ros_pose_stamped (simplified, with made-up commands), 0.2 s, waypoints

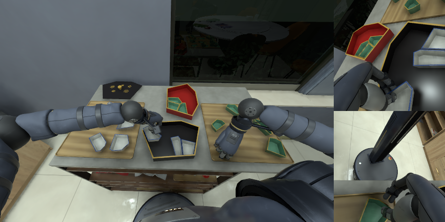R 263 -327 858, 14 -18 -97, -60 77 -23, 14, tips 15 32 124, 24 61 125, 6 61 125, -10 40 66, -21 40 59. L 445 -48 860, -6 12 -99, -56 82 13, 0, tips 15 -39 124, 24 -52 125, 7 -53 125, -10 -43 56, -22 -42 51. Base. Head -16 49. Camera 125 -21 1371, 63 -18 -75, -27 -96 0
right_pose: {position: {x: 0.2635, y: -0.3274, z: 0.8580}, orientation: {x: -0.322, y: 0.940, z: -0.108, w: 0.036}}
right_gripper: {position: 0.0137}
right_thumb: {thumb_x: 0.0149, thumb_y: 0.0323, thumb_z: 0.1244}
right_index: {index_x: 0.0235, index_y: 0.0606, index_z: 0.1249}
right_middle: {middle_x: 0.0061, middle_y: 0.0614, middle_z: 0.1255}
right_ring: {ring_x: -0.0098, ring_y: 0.0402, ring_z: 0.0660}
right_little: {little_x: -0.0211, little_y: 0.0395, little_z: 0.0594}
left_pose: {position: {x: 0.4454, y: -0.0480, z: 0.8595}, orientation: {x: 0.296, y: -0.953, z: -0.067, w: 0.009}}
left_gripper: {position: 0.0000}
left_thumb: {thumb_x: 0.0154, thumb_y: -0.0391, thumb_z: 0.1240}
left_index: {index_x: 0.0241, index_y: -0.0522, index_z: 0.1252}
left_middle: {middle_x: 0.0066, middle_y: -0.0526, middle_z: 0.1252}
left_ring: {ring_x: -0.0098, ring_y: -0.0431, ring_z: 0.0556}
left_little: {little_x: -0.0217, little_y: -0.0417, little_z: 0.0509}
base: {forward: 0.0000, left: 0.0000, turn_left: 0.000}
head: {pan: -0.271, tilt: 0.854}

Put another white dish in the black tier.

right_pose: {position: {x: 0.2635, y: -0.3276, z: 0.8440}, orientation: {x: -0.321, y: 0.940, z: -0.107, w: 0.036}}
right_gripper: {position: 0.0134}
right_thumb: {thumb_x: 0.0146, thumb_y: 0.0326, thumb_z: 0.1244}
right_index: {index_x: 0.0235, index_y: 0.0603, index_z: 0.1250}
right_middle: {middle_x: 0.0061, middle_y: 0.0606, middle_z: 0.1255}
right_ring: {ring_x: -0.0099, ring_y: 0.0402, ring_z: 0.0657}
right_little: {little_x: -0.0209, little_y: 0.0396, little_z: 0.0594}
left_pose: {position: {x: 0.4457, y: -0.0482, z: 0.8427}, orientation: {x: 0.295, y: -0.953, z: -0.067, w: 0.010}}
left_thumb: {thumb_x: 0.0170, thumb_y: -0.0521, thumb_z: 0.1196}
left_index: {index_x: 0.0221, index_y: -0.0461, index_z: 0.1226}
left_middle: {middle_x: 0.0058, middle_y: -0.0458, middle_z: 0.1219}
left_ring: {ring_x: -0.0100, ring_y: -0.0430, ring_z: 0.0557}
left_little: {little_x: -0.0213, little_y: -0.0417, little_z: 0.0510}
base: {forward: 0.0000, left: -0.0001, turn_left: 0.000}
